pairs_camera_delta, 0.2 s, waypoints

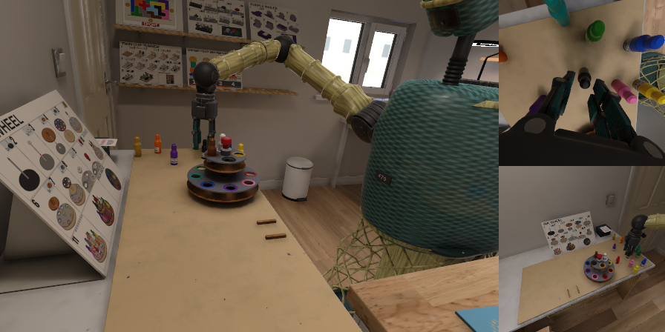R -167 -93 1027, -9 92 37, 98 15 -12, 35. Camera 1282, 9 -92 -38

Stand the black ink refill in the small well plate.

position x=+0 y=+2 z=+1 rotation rx=+0.0 ry=+0.0 rz=+0.0
